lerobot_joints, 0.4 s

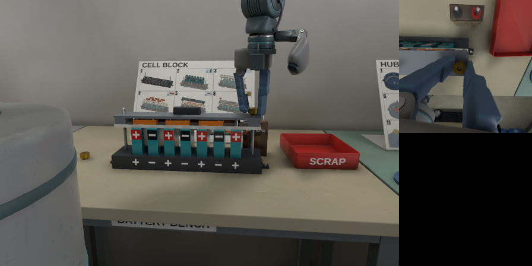R joints 54 48 87 0 45 155, 399 -507 950, 0 0 -100, -48 -87 0, 24. Torso joints 264. Base. Camera -311 -275 1079, 96 -11 -25, -12 -99 -1
{"j1.pos": 54.1, "j2.pos": 47.5, "j3.pos": 86.9, "j4.pos": 0.2, "j5.pos": 45.1, "j6.pos": 154.8, "grip.pos": 26, "t1.pos": 263.7, "forward.pos": 0.0, "left.pos": 0.0, "turn_left.pos": 0.0}

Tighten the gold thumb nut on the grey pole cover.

{"j1.pos": 54.1, "j2.pos": 47.4, "j3.pos": 86.8, "j4.pos": -0.2, "j5.pos": 45.8, "j6.pos": 165.0, "grip.pos": 41, "t1.pos": 263.8, "forward.pos": 0.0, "left.pos": -0.1, "turn_left.pos": 0.0}
